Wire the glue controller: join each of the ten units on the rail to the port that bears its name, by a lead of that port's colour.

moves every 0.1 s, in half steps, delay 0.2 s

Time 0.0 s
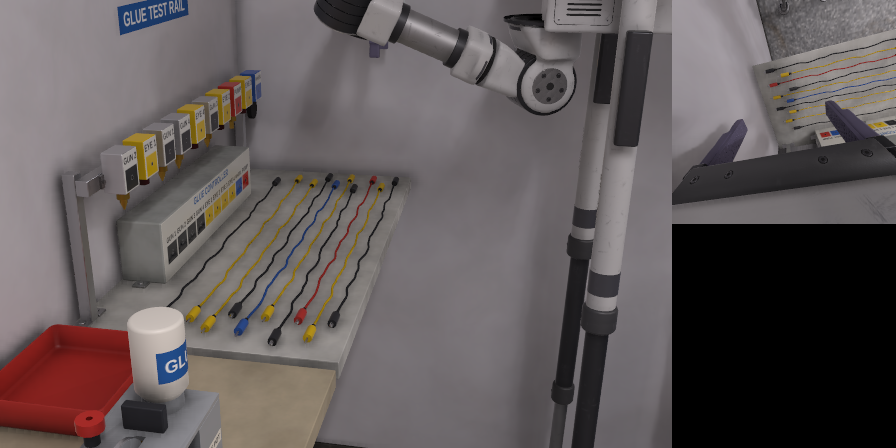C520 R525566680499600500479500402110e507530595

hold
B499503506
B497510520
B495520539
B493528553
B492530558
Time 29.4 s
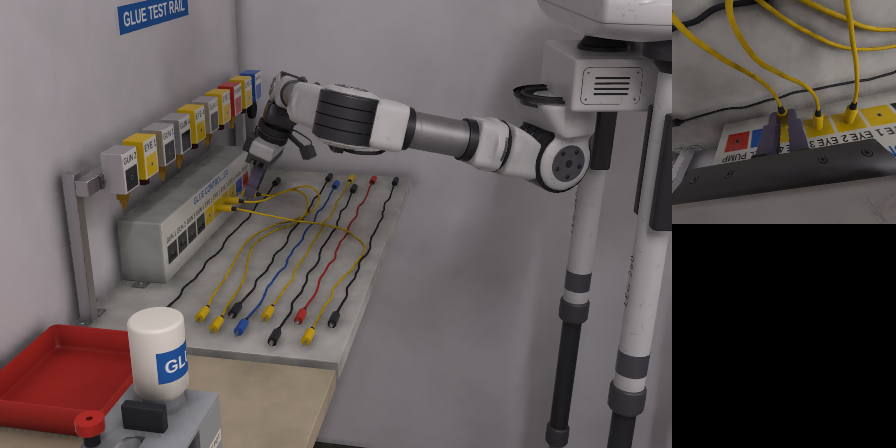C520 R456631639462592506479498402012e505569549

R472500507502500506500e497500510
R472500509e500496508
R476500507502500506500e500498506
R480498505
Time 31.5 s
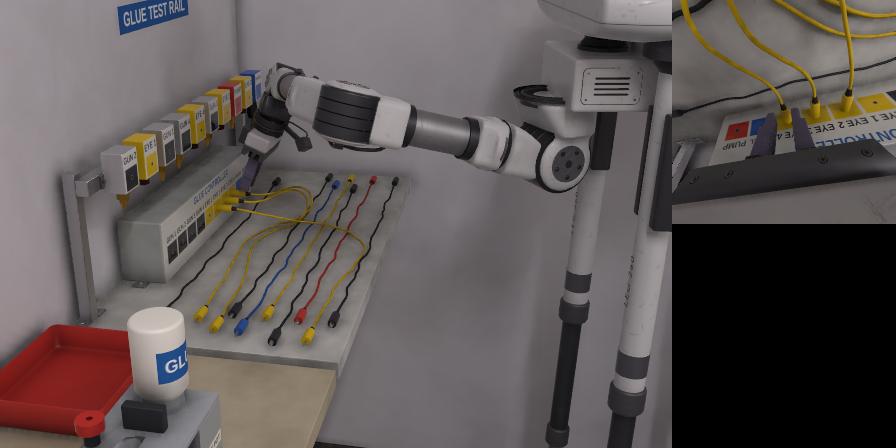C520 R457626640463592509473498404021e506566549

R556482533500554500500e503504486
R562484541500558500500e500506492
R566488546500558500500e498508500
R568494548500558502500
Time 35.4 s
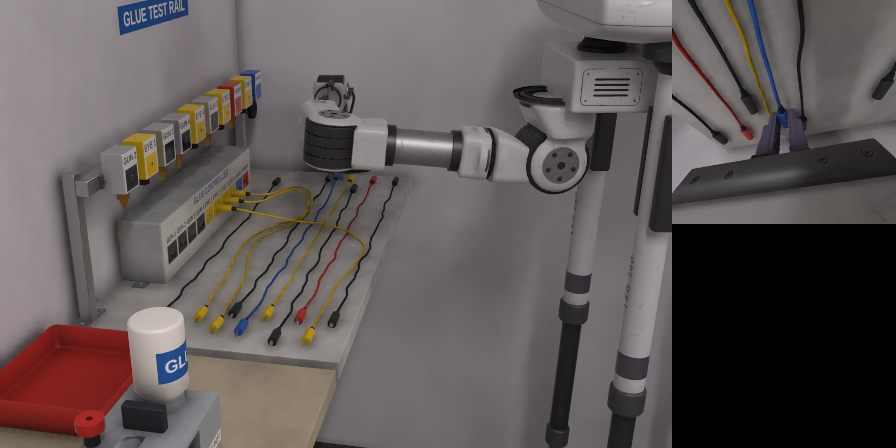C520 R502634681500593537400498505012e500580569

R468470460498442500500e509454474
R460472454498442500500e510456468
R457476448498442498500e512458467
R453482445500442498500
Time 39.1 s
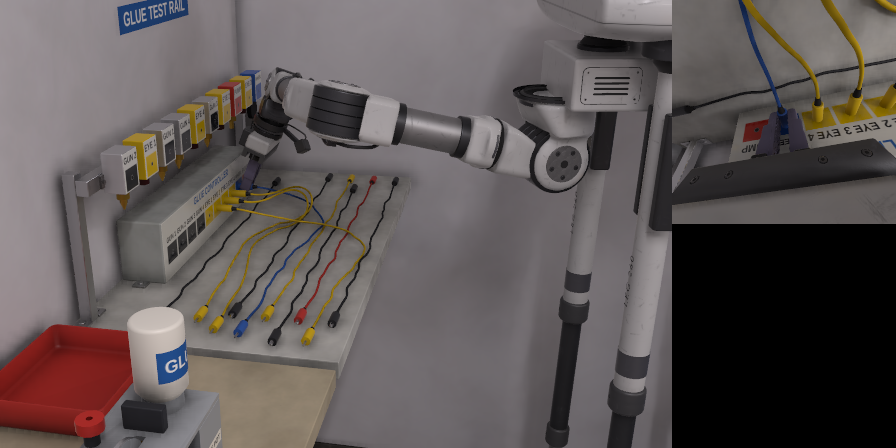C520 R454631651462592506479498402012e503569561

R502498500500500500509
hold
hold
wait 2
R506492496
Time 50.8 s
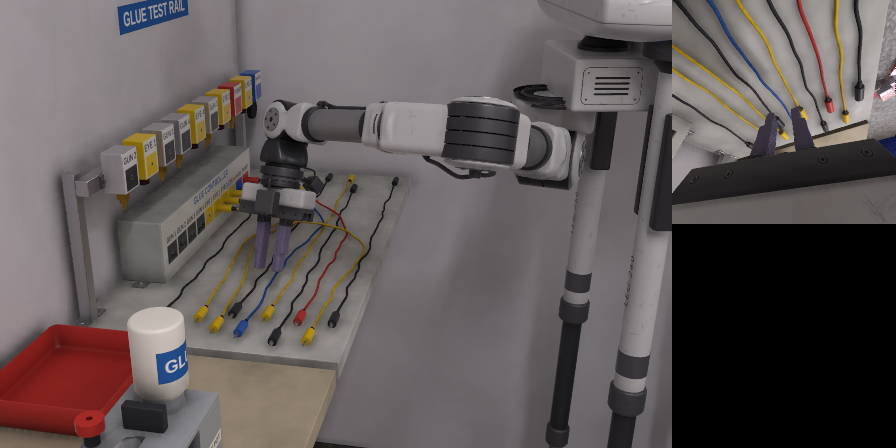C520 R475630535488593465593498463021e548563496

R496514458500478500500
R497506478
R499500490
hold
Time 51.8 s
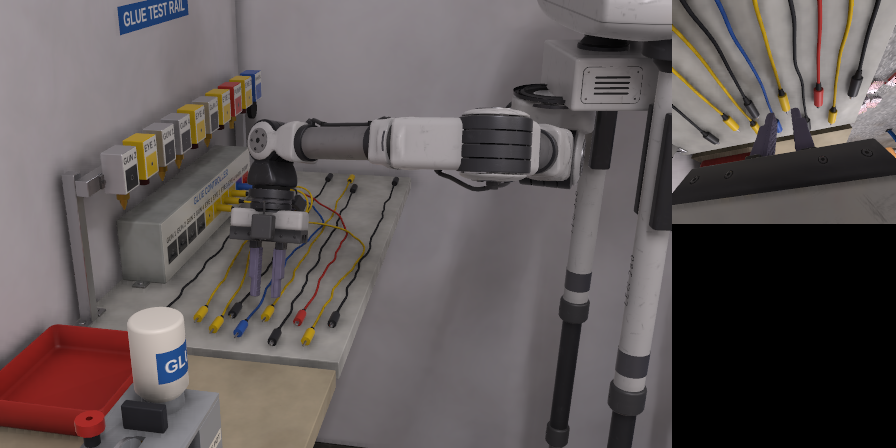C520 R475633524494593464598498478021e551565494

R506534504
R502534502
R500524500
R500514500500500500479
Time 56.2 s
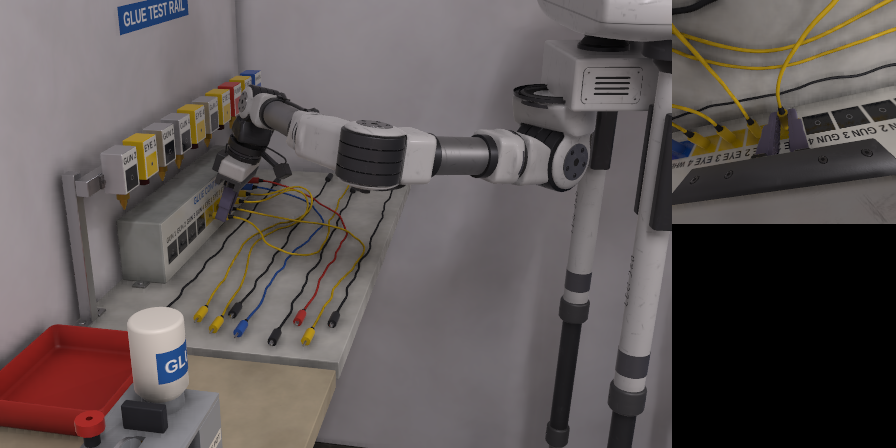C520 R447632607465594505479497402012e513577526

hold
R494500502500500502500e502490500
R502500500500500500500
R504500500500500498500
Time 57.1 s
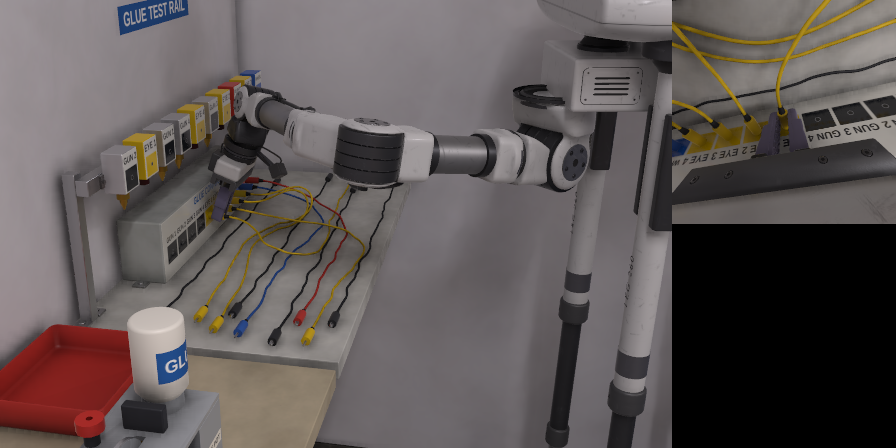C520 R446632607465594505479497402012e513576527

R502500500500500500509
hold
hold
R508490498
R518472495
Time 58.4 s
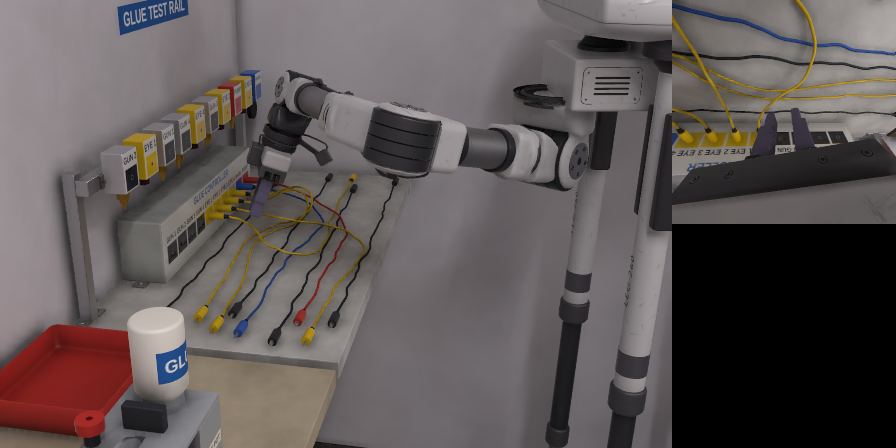C520 R468624588465593491521498402021e527567511

R568504379498444498500
R564508379498444498500e585492440
R560510379500444500500e591494445
R561512377500446500500e599496447
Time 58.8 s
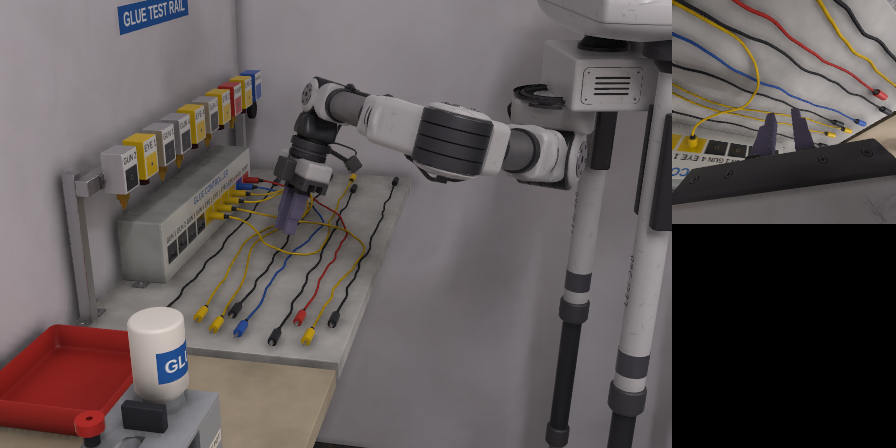C520 R483625564472593478557498418021e543565498

R559514377500446500500e596504455
R555518377498444498500e594504461
R546520384498444498500e582506470
R538522396498448500500e569506478
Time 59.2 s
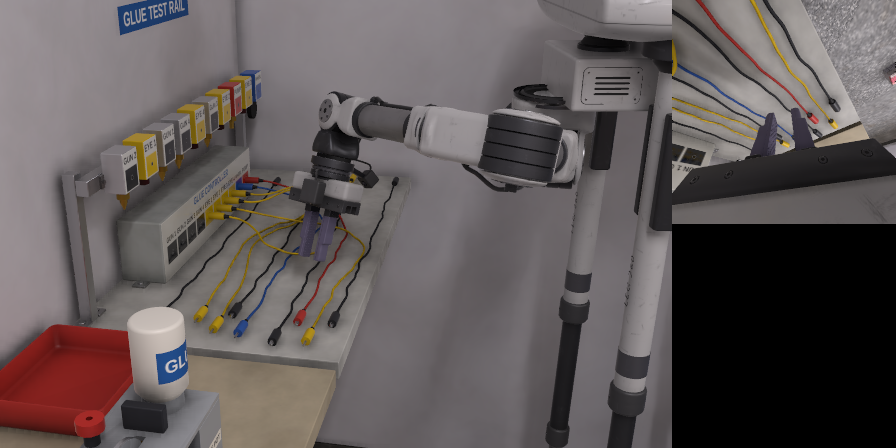C520 R496628537483593468586498449021e563565489

R524520415500456500500e549508487
R511518439500466500500
R502514462500476500500
R499506480
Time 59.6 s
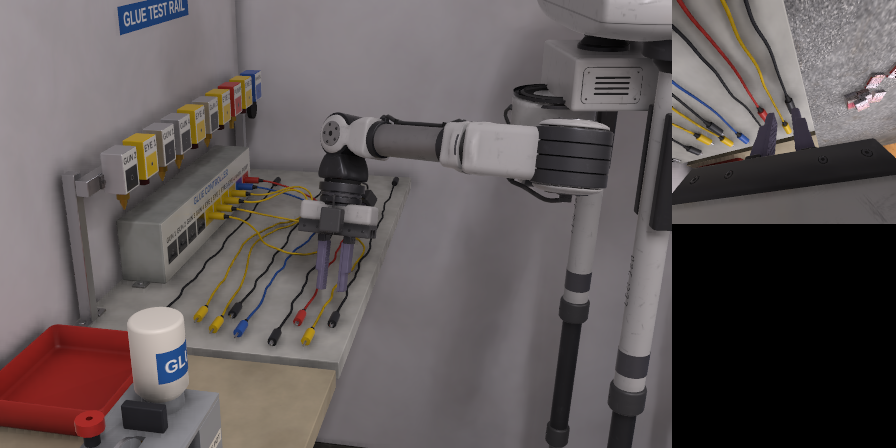C520 R500632522492593465596498473021e574567485

R499502490
hold
hold
hold
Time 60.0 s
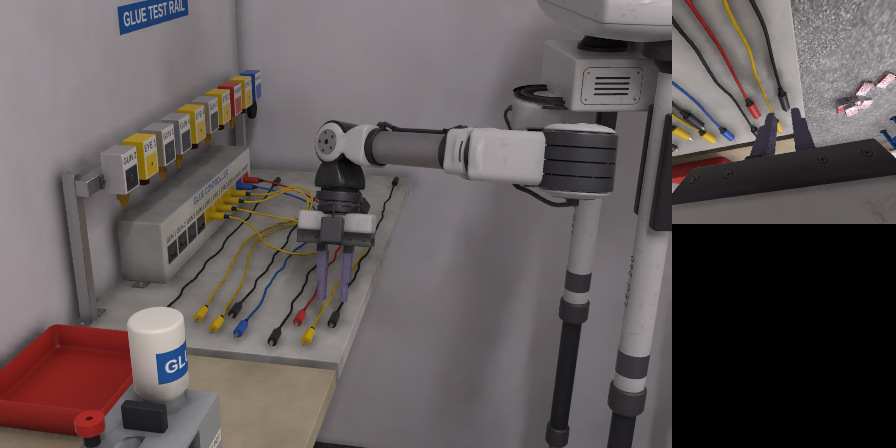C520 R500632519494593464598498478021e574567485

hold
hold
R498498500
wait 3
R502516502
R506530504
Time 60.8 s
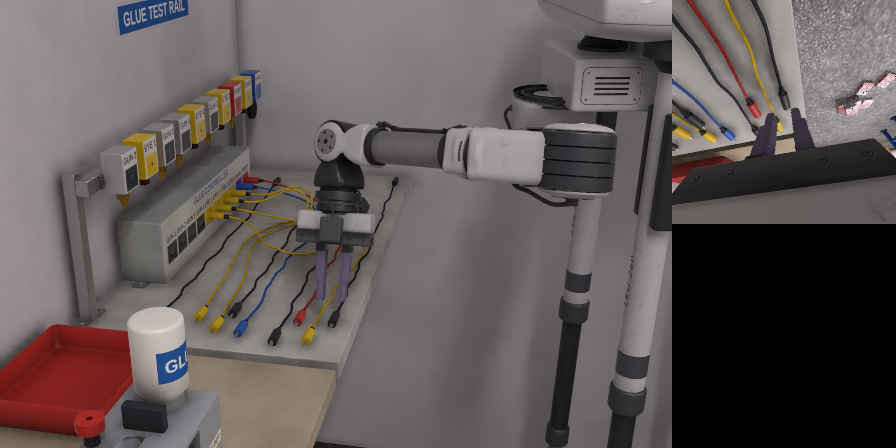C520 R500632519494593464598498478021e574567485

R504538504
R502534500
R500524500
R502514500500500498479
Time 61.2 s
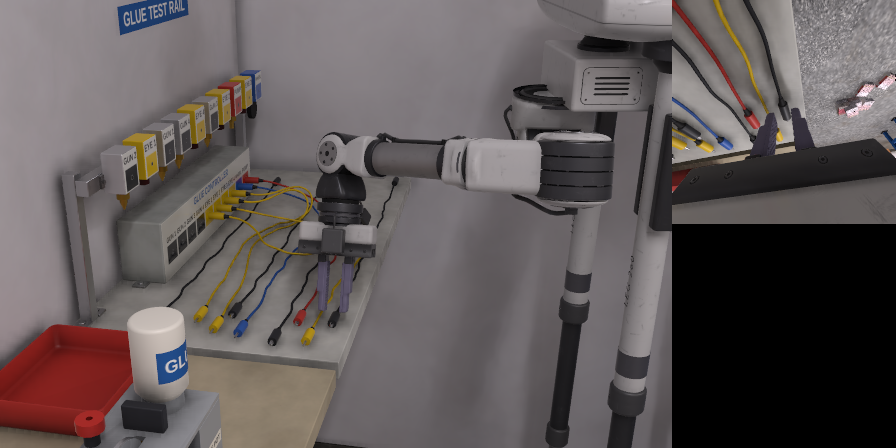C520 R501639520494593464598498478021e573571484

R500504500
hold
hold
R500498500
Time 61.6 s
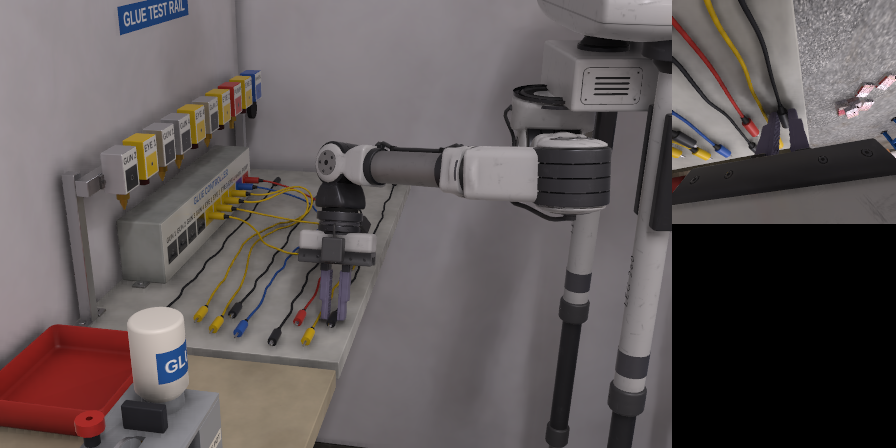C520 R501640520494593464597497478012e573572484

R502486500e504486502
R502472500500502502500e508478504
R490452503500514502500
R473440513500528500500
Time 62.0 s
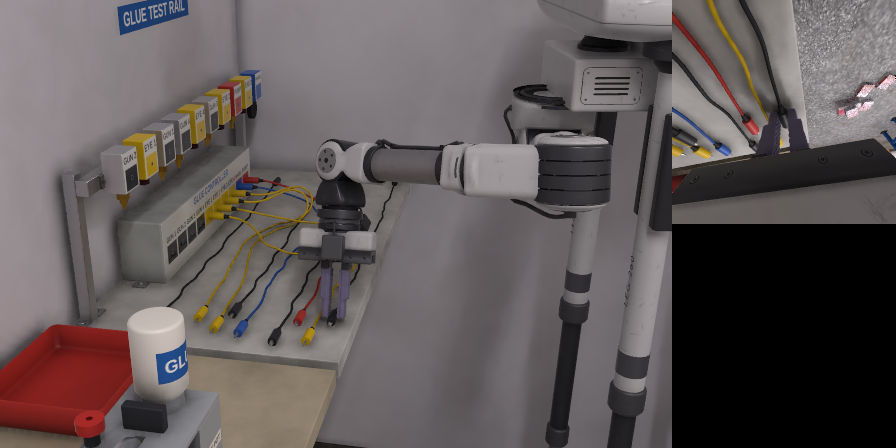C520 R501638520494593464597498478012e574569484

R454434532498542500500
R445436555498550500500
R440444579500556500500e445478521
R437456595500558500500e433482526
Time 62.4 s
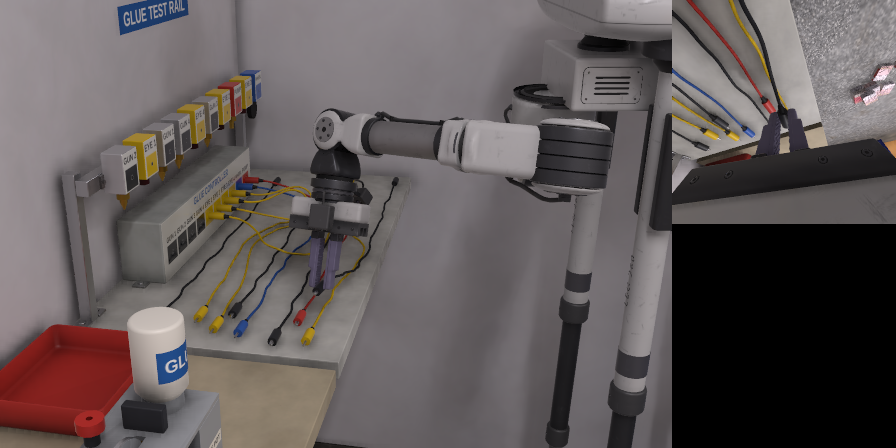C520 R493625526485593466588497453012e570565486

R438472609500558502500e422492530
R440484615500556502500e416502534
R442496617502556502500e416508538
R444504617502556500500e418512540
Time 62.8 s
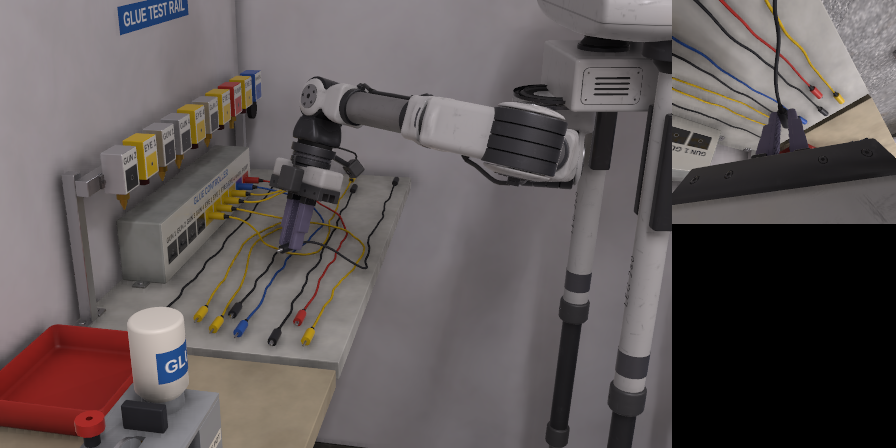C520 R479619549472593476560497420012e555563492

R448514617500558500500e420518542
R448522617500558502500e421522546
R446530613500558502500e425528548
R446534607502556502500e431534548
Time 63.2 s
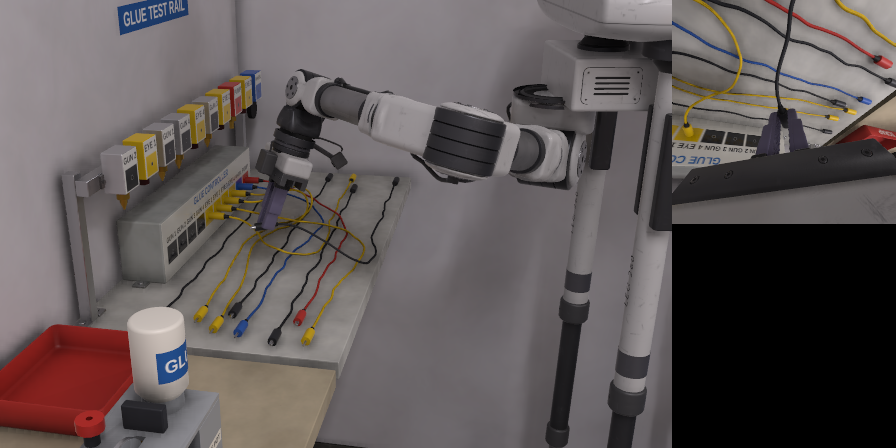C520 R468622573465593489524497403012e538566501

R447538593502552502500e442536543
R448536575502546502500
R453532554500538500500
R460524536500528500500
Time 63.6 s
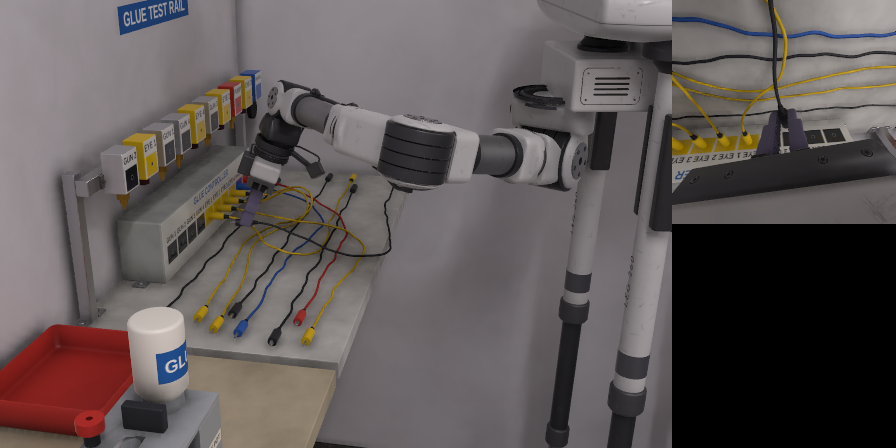C520 R457629590463593502489498401012e526572510

R473514521500516502500
R484504507
hold
hold
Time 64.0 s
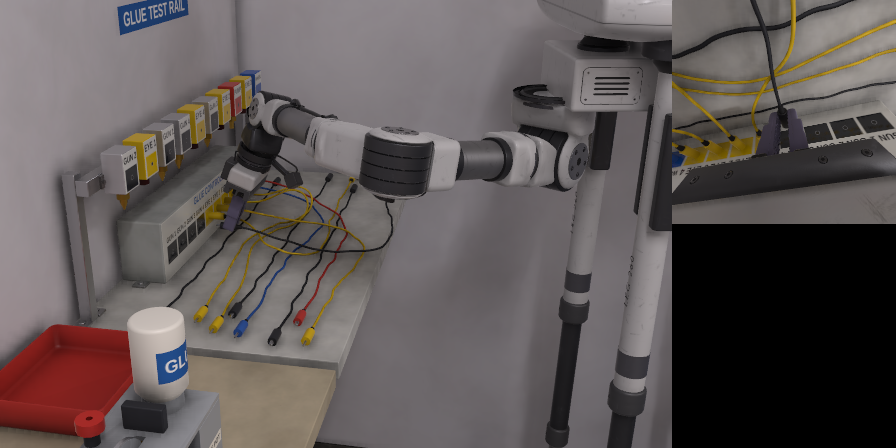C520 R452632594463593506478497402012e521576514

hold
R484498503500500498500
R470498506500500496500
R466500508500500496500
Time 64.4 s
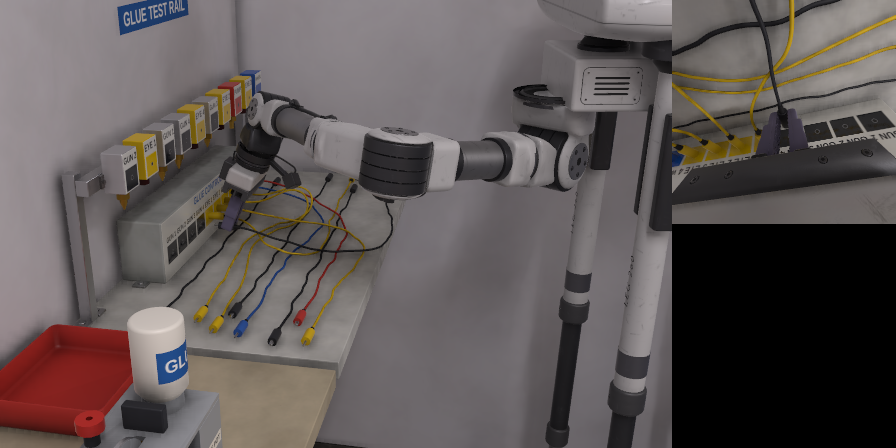C520 R450631594464593506478498402012e521576515

R474500507e489496515
R476498507500500502500
R474498505
R474500507502500504500
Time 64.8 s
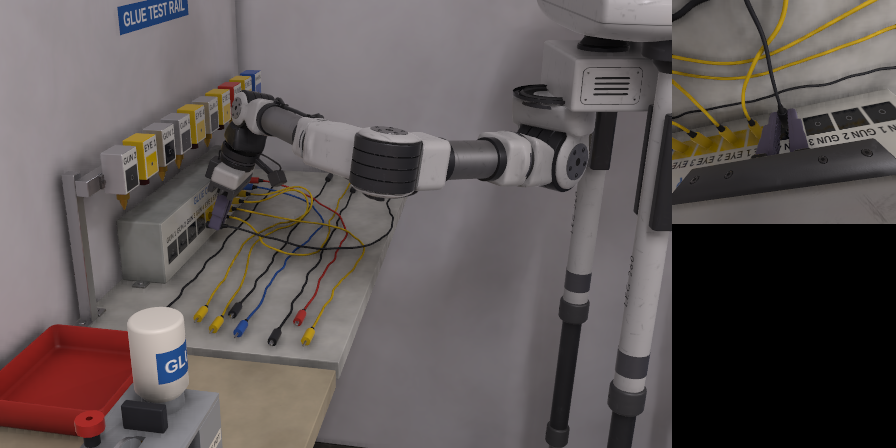C520 R445631595465594506479498402012e518576518

R476500505502500508500
R482500505
R484500503
R492500502502500502500
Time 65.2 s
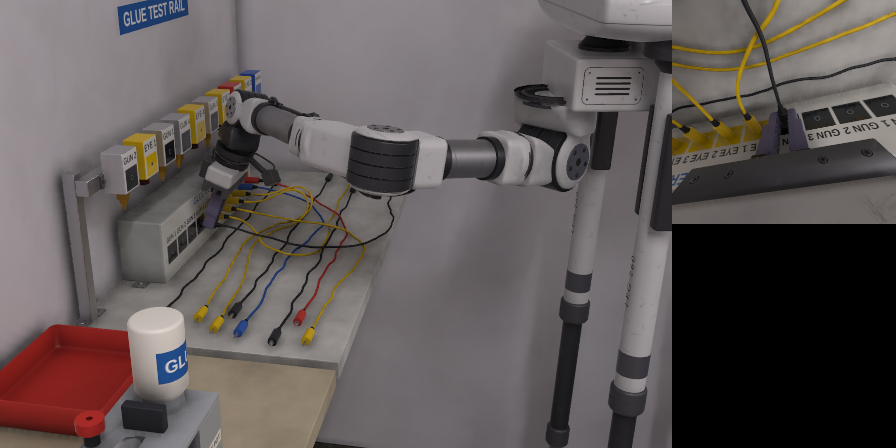C520 R443631596465593505479497402012e517577520

R500500500502500500500
hold
R500500500500500500500
hold
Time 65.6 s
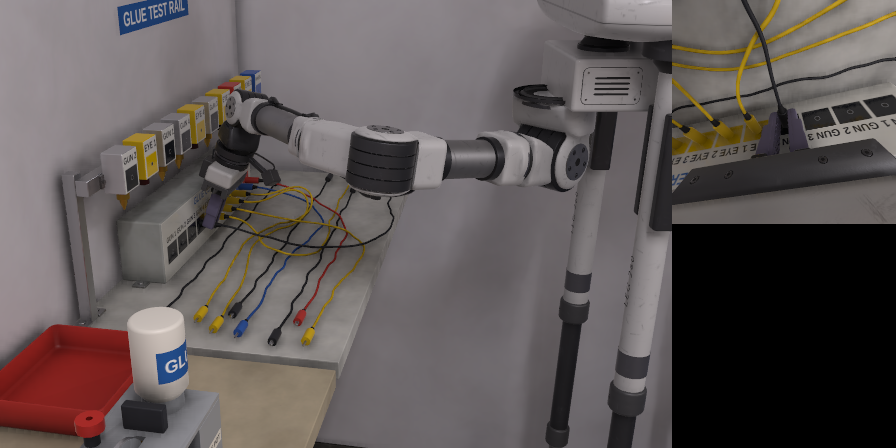C520 R443631596465594505479498402012e517577519

hold
R500500500500500500510
R500500500500500500509
hold
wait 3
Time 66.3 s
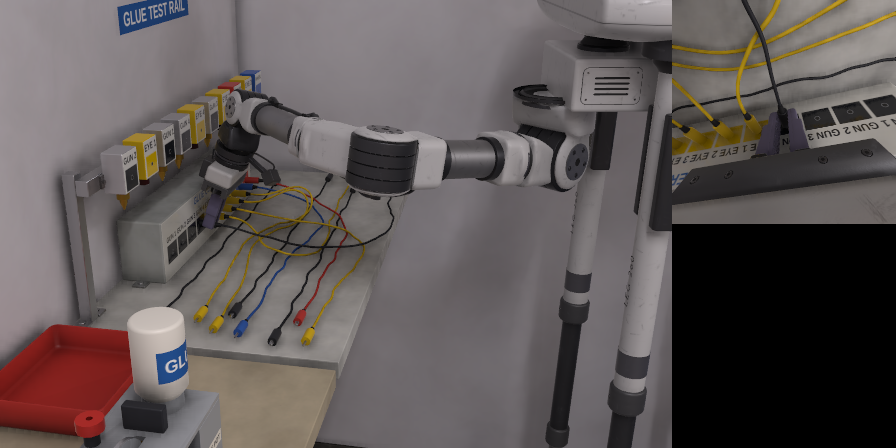C520 R443631596465594505479498402022e517577520

R502498500
R512482499
R526466493500498500500e517476483
R543466478500486500500e523470477
R556478463500472498500e532472468
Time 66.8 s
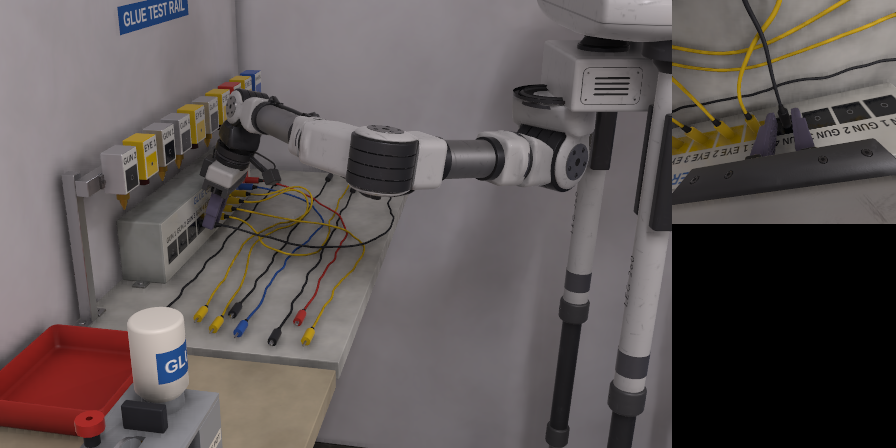C520 R445629596465594505479498402021e518575518

R563488441500458498500e542476456
R564490421500448500500e553474449
R559492403500444500500e559476447
R554496391500442498500e563482447
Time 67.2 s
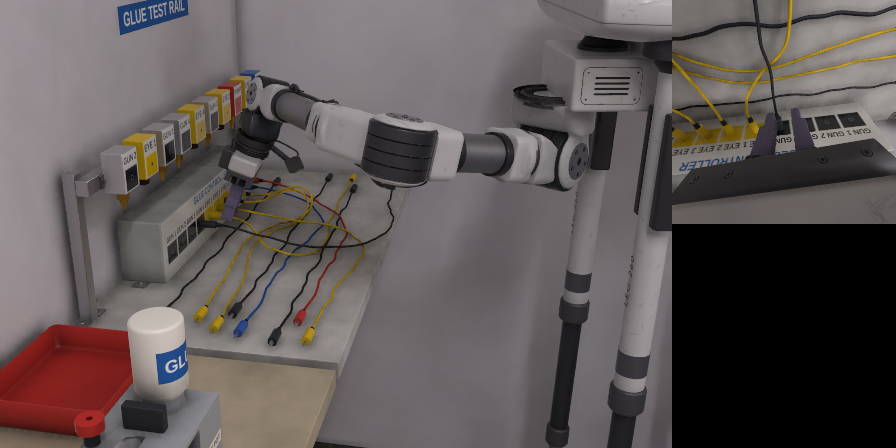C520 R456625587465594498500498400021e527570510

R546500380500440498500e569482448
R541504376500440500500
R537506374498442500500
R535510374498442498500e566496459
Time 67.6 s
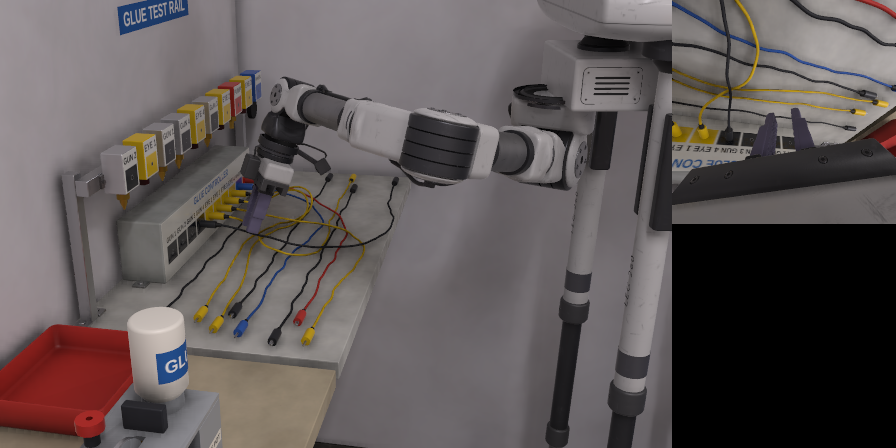C520 R467624565468593484540498408021e540566499

R531512373500444498500e566498463
R529514371500444500500e566498467
R527518371500444500500e562502471
R527520375498444500500e553504477
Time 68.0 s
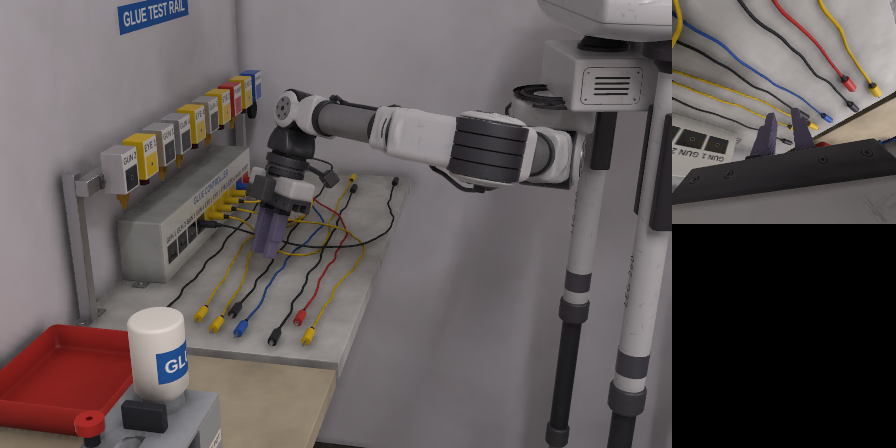C520 R474626540476593473572498431021e554566492

R522522389498446498500e537506484
R515520407498452498500
R506518432500462500500
R500516454500472500500
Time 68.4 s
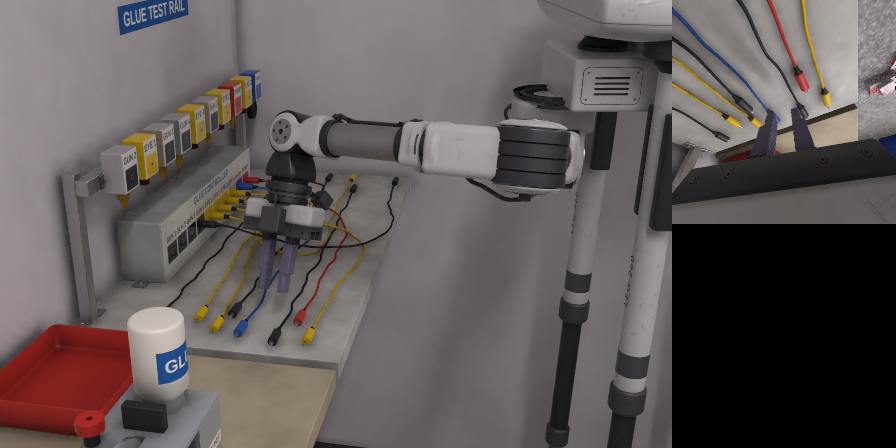C520 R479630516489593465593498463021e562568488

R497510474500484500500
R497504486
R498498494
hold
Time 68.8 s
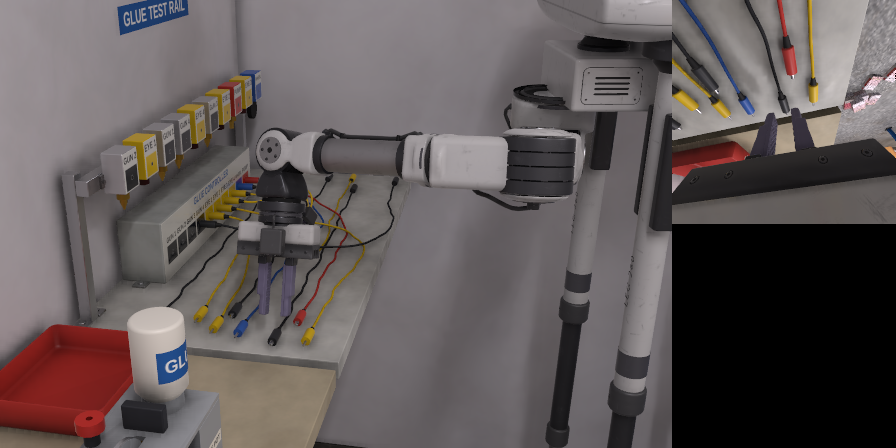C520 R479632507495593464598498480021e563569487

hold
hold
R500516500
R502532498500498500500
R502540498e496516498
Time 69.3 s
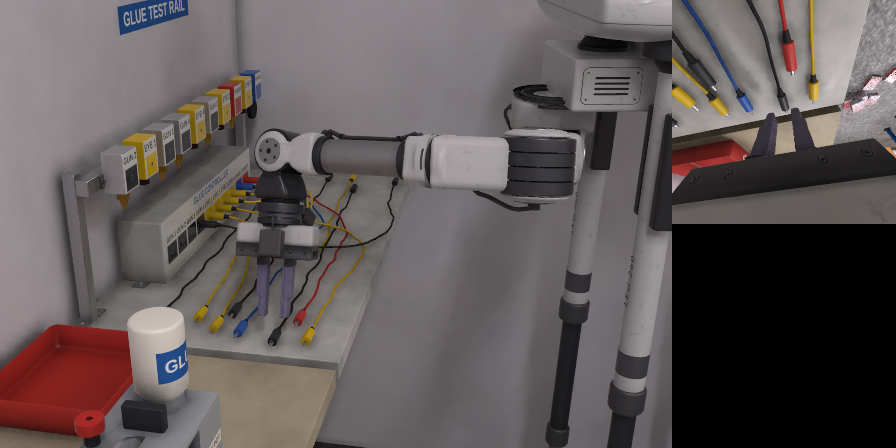C520 R479633507494593464598498479021e563570487

R502534500e498512498
R500524502e500506498
R500514502500500500479
R500506500
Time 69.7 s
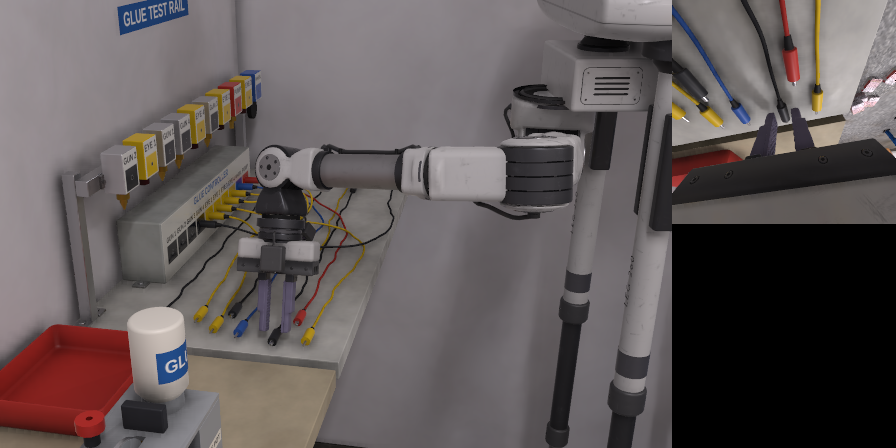C520 R480640506495593464598498480021e562573487

hold
hold
hold
hold
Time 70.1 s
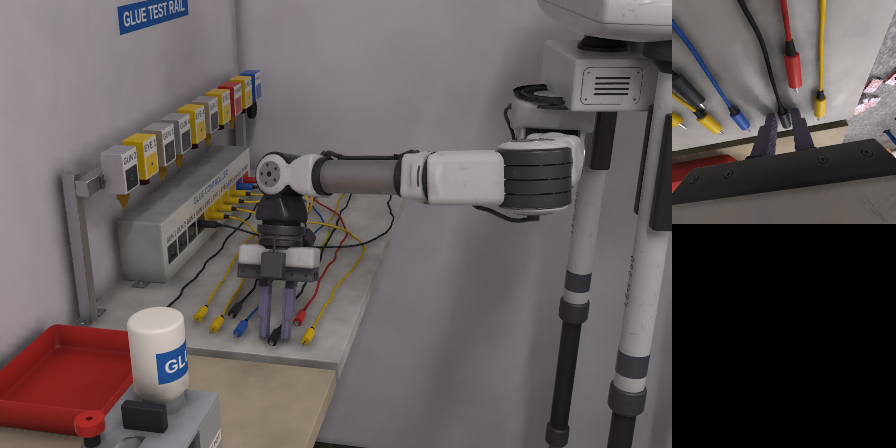C520 R480641506495593464598498480013e562573487

R500496500
R502486500
R502472500500504500500
R498454502500516500500
R490442505500528500500
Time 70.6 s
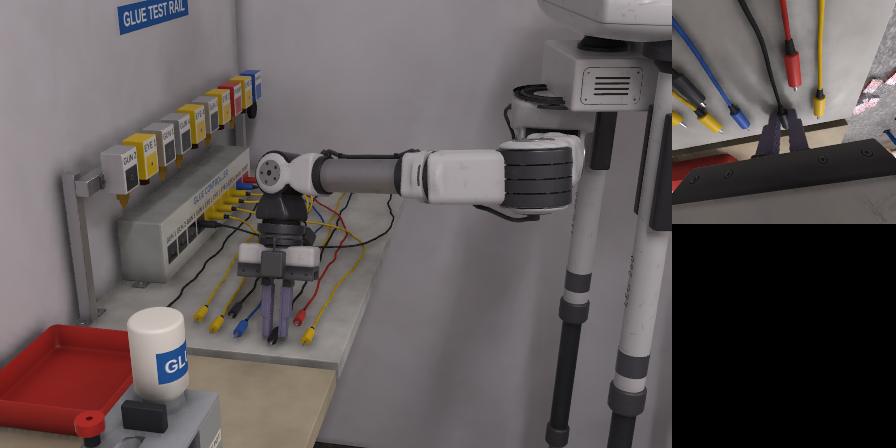C520 R480639506495593464598498480012e563572487

R479432521500542502500e508468506
R470430538498550502500
R465434560498556502500
R464446574500558500500
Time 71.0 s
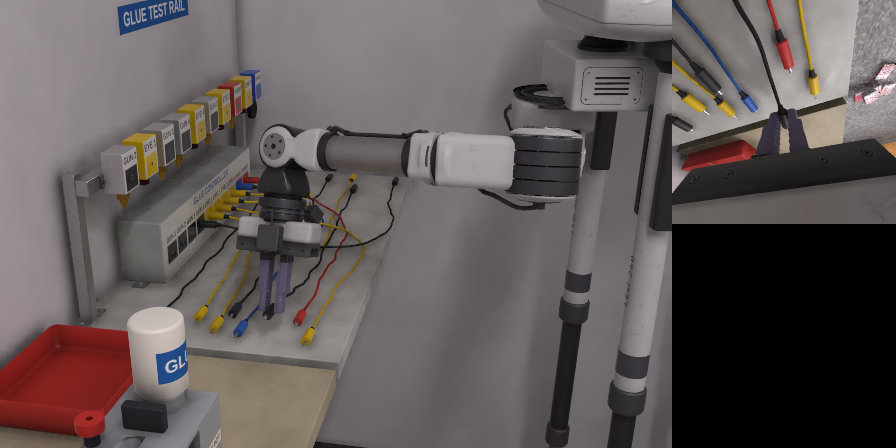C520 R476625510485593466589498455012e565566488

R463462586500558500500e469490514
R463476594500558500500e463494516
R465490602500558502500e457500518
R464502606500558502500
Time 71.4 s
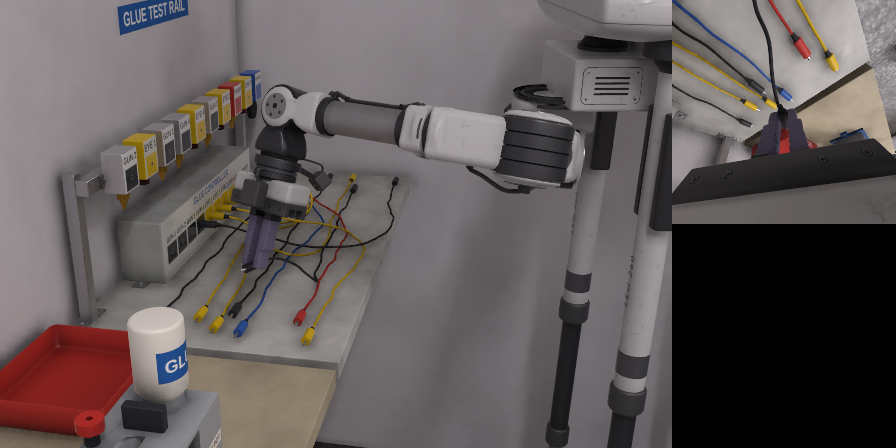C520 R470617524475593473568497427012e559564490

R466514608500558500500
R466526608500560500500e443528521
R466538606500558500500e443532523
R464546604502558502500e443536527
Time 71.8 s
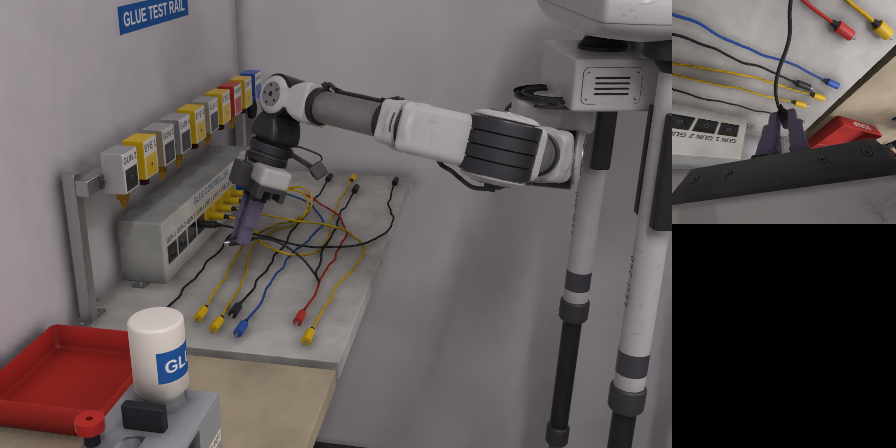C520 R462618545466593485534497406012e548567494

R461548592502552502500e444536529
R458544576500546502500
R459534556500536502500
R464526538500528500500
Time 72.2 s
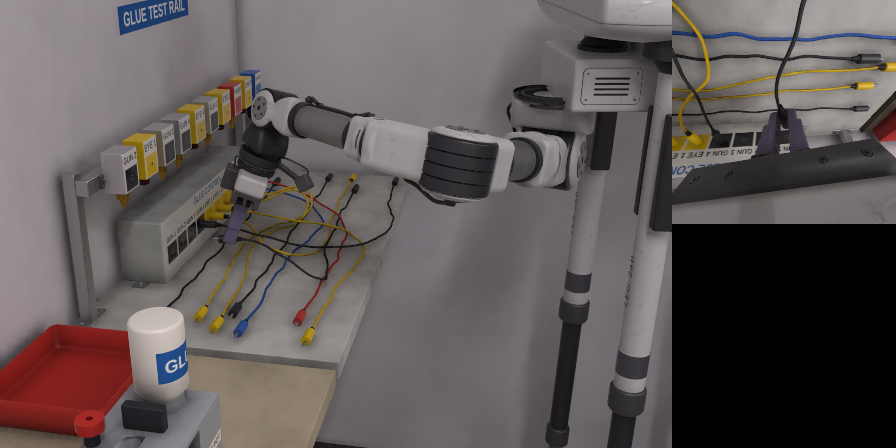C520 R454627565463593500496498400012e536574500

R475514519500516500500
R484504507
hold
hold
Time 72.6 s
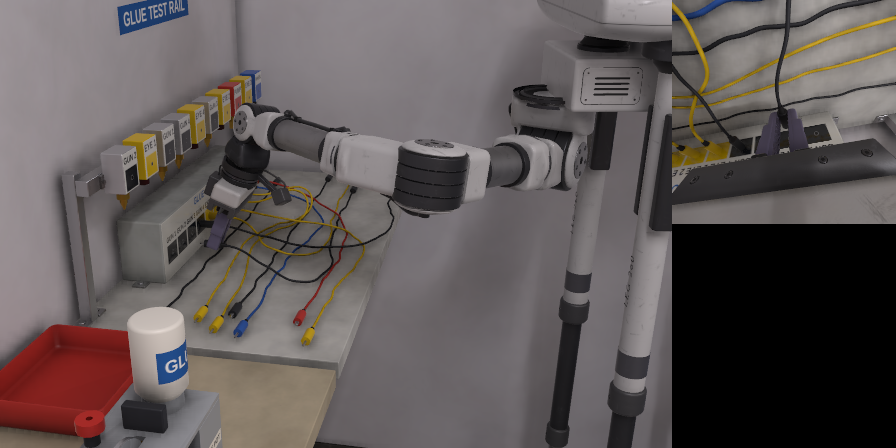C520 R448632572464593506479497402012e531578503

R500500500
hold
hold
R486500503500500498500
R472500509500500496500
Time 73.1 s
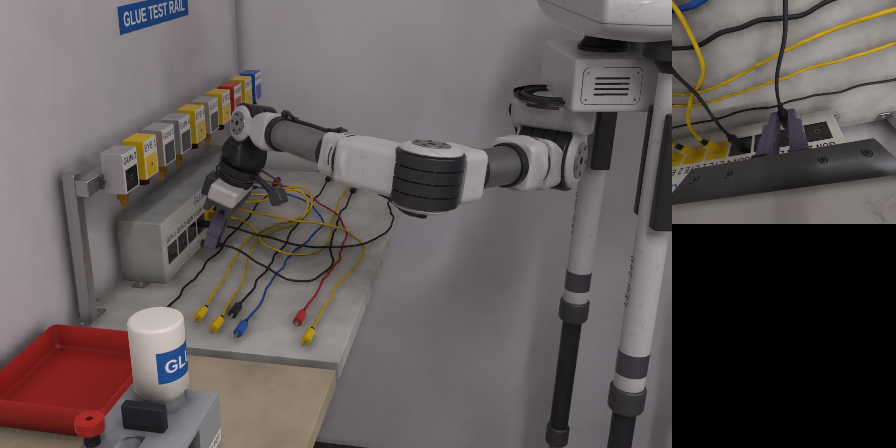C520 R447632572464593506479497402012e531578503

R467500510500500496500
R474500507
R474500505e487498513
R474500505502500502500e487498513
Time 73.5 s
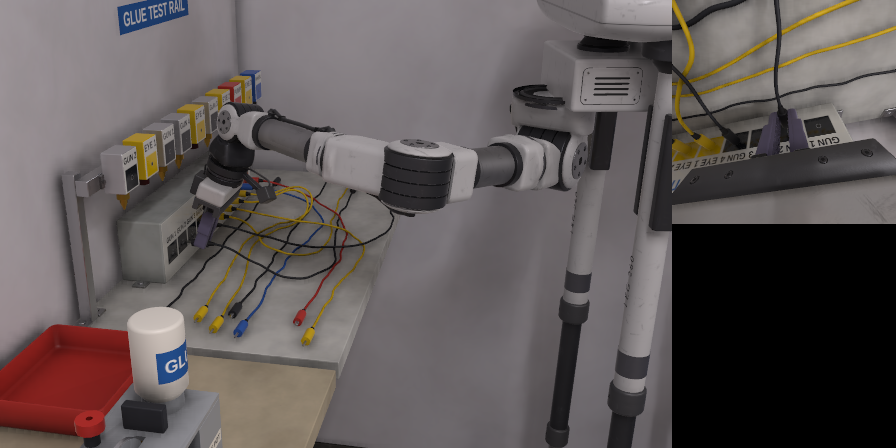C520 R441632574466594506479498402012e527579507

R476500507502500504500
R474500507502500508500
hold
hold
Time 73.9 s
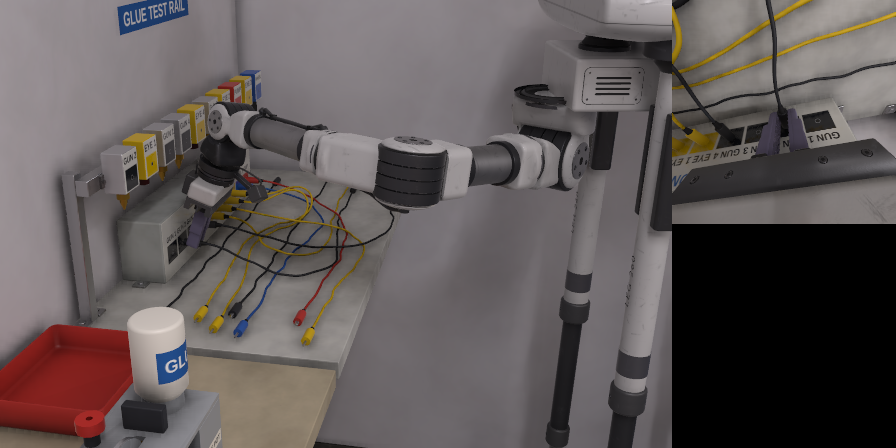C520 R439632574465594506479498402012e525579509

R494500502502500502500
R500500500500500500500
R502500500
hold
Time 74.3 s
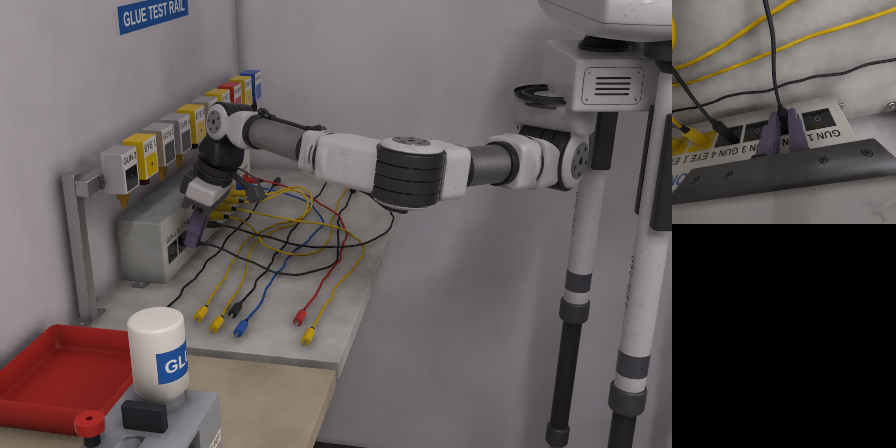C520 R439632574466594506479498402012e525579509

hold
R502500502500502498511
hold
hold
hold
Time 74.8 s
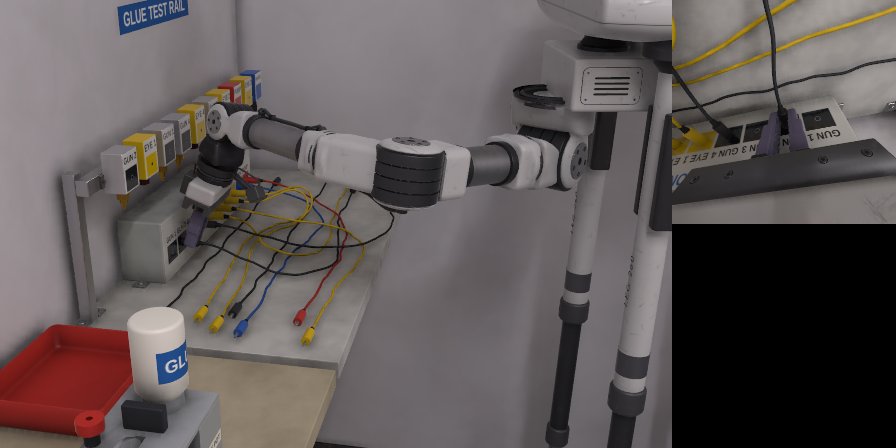C520 R439632574466594506478498402018e525579509

R502498498
R512482497
R522466493500496500500
R527466483500484500500
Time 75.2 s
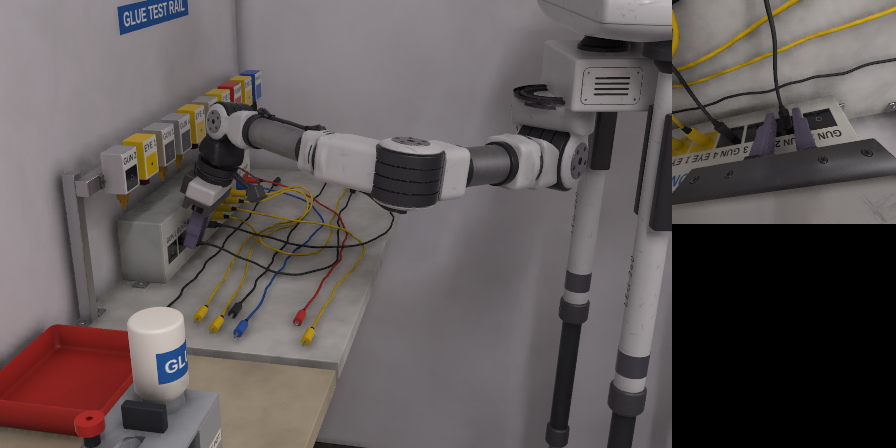C520 R440631574466594506478498402023e526578509

R521478473500472500500e521474485
R518486459500458500500e521472487
R515488447500450500500e521474487
R511492435500444500500e521480487
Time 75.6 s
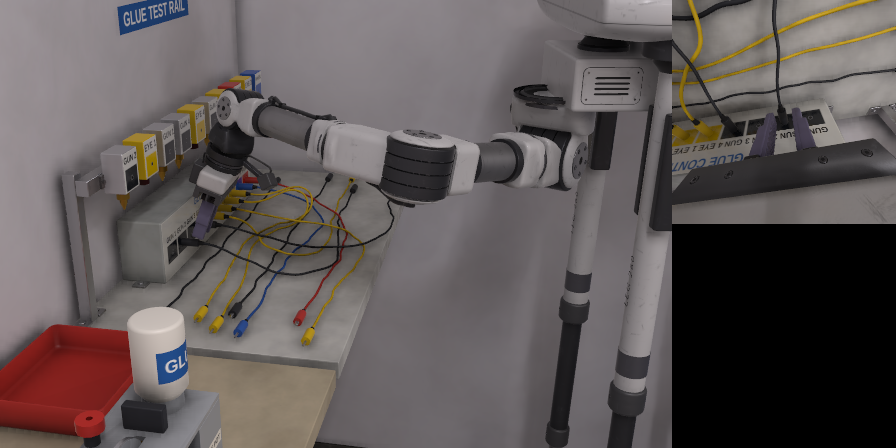C520 R444626570465594501491498400023e530573506

R508498426500442500500e519486487
R502504422500442500500e517488489
R498506418500442500500e512490493
R494510416500440498500e506496496
